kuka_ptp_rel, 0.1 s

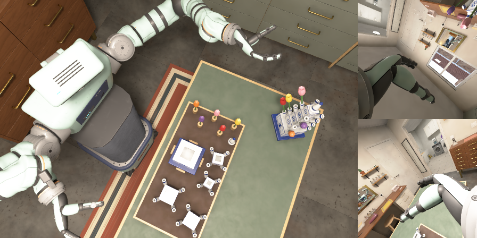R joints 43 127 19 129 -132 88 -43, 449 -289 426, 92 35 -19, 35 -94 -7, 81, tips 13 -10 103, 18 89 104, 3 90 105. L joints 66 88 -15 107 37 -39 -28, 604 379 452, 77 50 38, -53 85 -4, 81, tips 13 10 103, 18 -89 104, 3 -90 105. Torso joints 149. Base. Camera 590 -129 1102, -15 25 -96, 86 52 0

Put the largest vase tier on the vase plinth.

R: PTP_REL {A1 -0.74, A2 -0.18, A3 -0.09, A4 0.51, A5 -0.56, A6 -0.21, A7 0.72}
L: PTP_REL {A1 2.11, A2 -1.19, A3 -2.70, A4 -1.50, A5 7.78, A6 -4.68, A7 1.29}
SET_torso({t1 3.2})
